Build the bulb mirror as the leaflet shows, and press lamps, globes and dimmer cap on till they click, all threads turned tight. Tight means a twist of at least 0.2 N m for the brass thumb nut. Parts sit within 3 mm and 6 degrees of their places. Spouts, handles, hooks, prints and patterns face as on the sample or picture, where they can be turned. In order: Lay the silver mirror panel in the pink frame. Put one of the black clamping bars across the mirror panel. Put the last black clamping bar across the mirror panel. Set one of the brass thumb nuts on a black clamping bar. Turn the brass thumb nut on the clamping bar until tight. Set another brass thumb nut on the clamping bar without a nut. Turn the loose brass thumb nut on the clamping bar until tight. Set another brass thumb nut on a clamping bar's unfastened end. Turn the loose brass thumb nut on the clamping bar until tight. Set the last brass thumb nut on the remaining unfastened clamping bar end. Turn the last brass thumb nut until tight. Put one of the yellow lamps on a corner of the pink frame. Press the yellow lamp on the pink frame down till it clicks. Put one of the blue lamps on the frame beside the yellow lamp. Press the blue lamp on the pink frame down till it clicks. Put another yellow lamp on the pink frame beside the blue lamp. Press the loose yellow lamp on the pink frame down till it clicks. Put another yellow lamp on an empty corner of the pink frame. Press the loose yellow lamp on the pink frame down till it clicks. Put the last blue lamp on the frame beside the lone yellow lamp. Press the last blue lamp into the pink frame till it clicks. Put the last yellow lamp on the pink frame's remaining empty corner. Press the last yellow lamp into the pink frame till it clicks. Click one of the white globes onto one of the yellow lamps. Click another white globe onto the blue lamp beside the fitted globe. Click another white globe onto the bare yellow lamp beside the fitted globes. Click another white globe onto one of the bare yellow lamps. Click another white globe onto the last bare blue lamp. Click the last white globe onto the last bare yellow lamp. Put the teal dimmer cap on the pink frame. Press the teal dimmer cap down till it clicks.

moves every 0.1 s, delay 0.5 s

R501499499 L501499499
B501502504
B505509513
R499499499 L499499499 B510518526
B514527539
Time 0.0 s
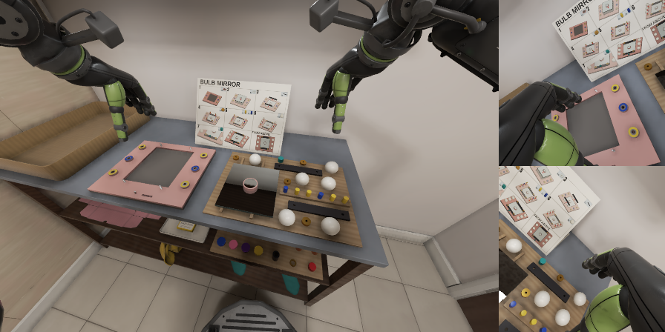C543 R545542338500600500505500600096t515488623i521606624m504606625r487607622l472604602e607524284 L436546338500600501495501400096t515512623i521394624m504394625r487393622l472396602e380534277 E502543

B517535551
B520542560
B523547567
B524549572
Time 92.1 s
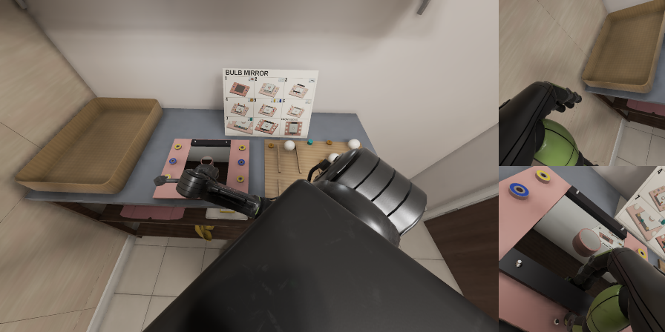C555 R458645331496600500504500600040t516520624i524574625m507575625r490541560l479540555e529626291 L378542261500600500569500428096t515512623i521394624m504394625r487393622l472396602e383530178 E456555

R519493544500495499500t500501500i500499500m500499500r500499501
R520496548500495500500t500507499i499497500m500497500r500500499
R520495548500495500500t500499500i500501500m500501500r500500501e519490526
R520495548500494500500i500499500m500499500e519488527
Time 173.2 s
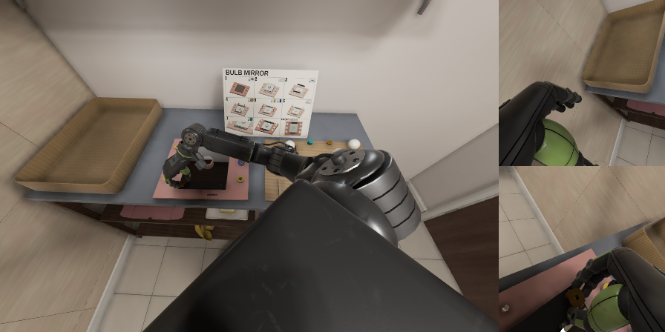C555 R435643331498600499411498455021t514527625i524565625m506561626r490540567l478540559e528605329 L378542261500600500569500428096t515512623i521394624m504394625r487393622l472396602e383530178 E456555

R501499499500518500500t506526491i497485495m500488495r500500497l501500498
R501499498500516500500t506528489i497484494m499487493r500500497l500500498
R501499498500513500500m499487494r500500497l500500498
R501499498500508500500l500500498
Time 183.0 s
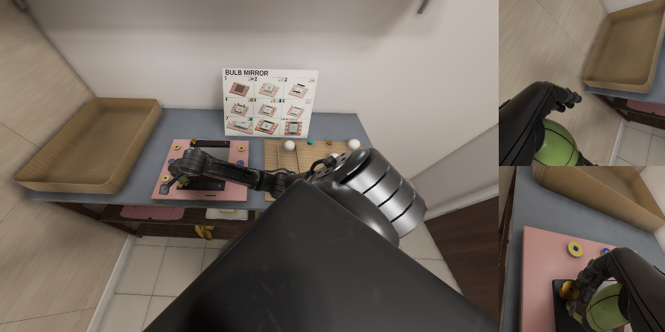C555 R437643333499600501418498557007t520536623i522565625m506550620r490543556l478542550e530618312 L378542261500600500569500428096t515512623i521394624m504394625r487393622l472396602e383530178 E456555

R499499497499455500500t500492500i500506500m500512502r500499502l500499501
R501499500500464500500t498491500i501505499m500513503r500498504l500499503
R501498500500476501500t496493501i501504499m501513504r500497505l501498506
R501498500499489501500m501511504r500499506l501499504
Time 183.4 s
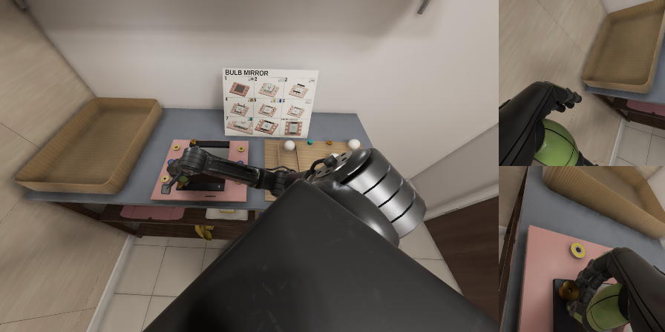C555 R436643332500600501412499547009t519535623i522567626m506550620r490543556l478542550e530617313 L378542261500600500569500428096t515512623i521394624m504394625r487393622l472396602e383530178 E456555

Ri501497500m501506502
R501499500500500500500t499500500i500495500m500502500r500500504l500500502
Rt499500500m500499500r500500502
Rt499495500i500501500m500504500r500500502
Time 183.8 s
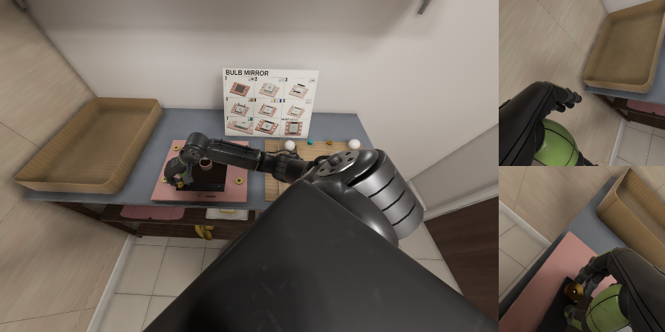C555 R436643331501600501400501492027t519526623i523574625m506563623r490542558l478541552e532609325 L378542261500600500569500428096t515512623i521394624m504394625r487393622l472396602e383530178 E456555

Rt499489500i500509500m500510500r500500502l500500502
Ri500510500
Ri500506500
Ri500501500l501499501
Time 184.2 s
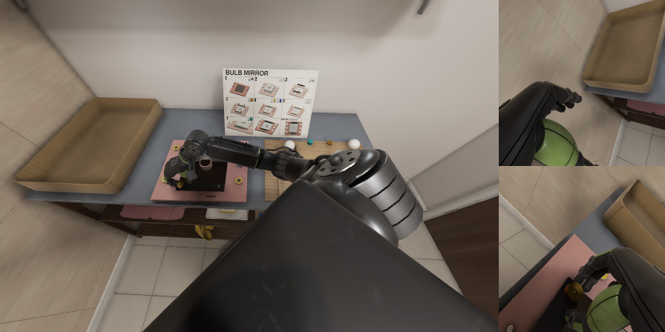C555 R436643331500600500401500486033t516524624i524573625m507570625r490541564l478540557e532608326 L378542261500600500569501428096t515512623i521394624m504394625r487393622l472396602e383530178 E456555

hold
hold
hold
R500499498
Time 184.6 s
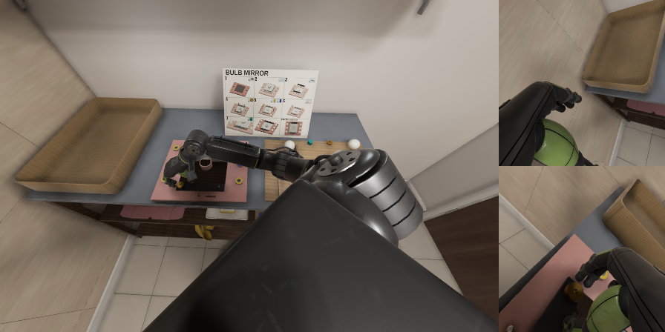C555 R436643331500600500401500486051t515515624i524581625m507579625r490541566l478540559e532608326 L378542261500600500569500428096t515512623i521394624m504394625r487393622l472396602e383530178 E456555

R499499497
R498499496
R498499496
R499499497
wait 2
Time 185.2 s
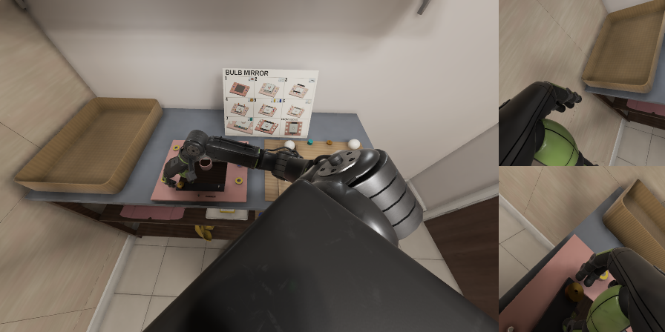C555 R435643331500600500401500487052t515513624i524581625m507580625r490541566l479539559e532608326 L378542261500600500569500428096t515512623i521394624m504394625r487393622l472396602e383530178 E456555

Rt500506500i500495500m500495500
hold
Ri500495500m500495500
Rt500504500i500495500m500496500
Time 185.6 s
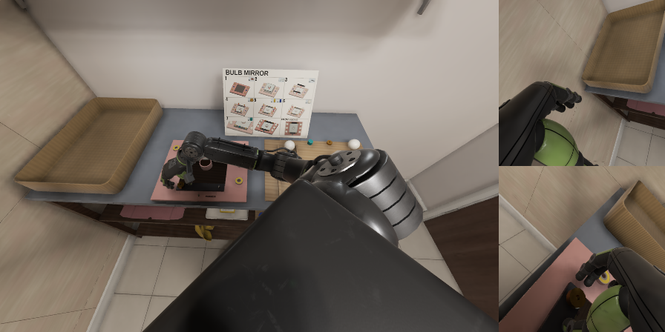C555 R434643329500600500401500487052t515513624i524581625m507580625r490541566l479539559e531608326 L378542261500600500569500428096t515512623i521394624m504394625r487393622l472396602e383530178 E456555

Rt500501500i500499500m500499500
Rt501509499i500495499m500496499r500500498l500500499
Rt500502500i500498500m500499500r500500499l500501500
Rt501512498i499493499m500494499r500500498l500500499
Rt500498501i500500501m500500501r500500501l500500501
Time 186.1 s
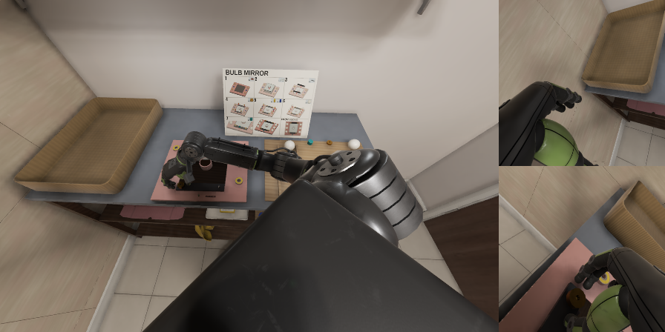C555 R434643329500600500401500487042t515519624i524575625m507575625r490541566l479539559e531608326 L378542261500600500569500428096t515512623i521394624m504394625r487393622l472396602e383530178 E456555

hold
Rt499494501
hold
Rt500499500
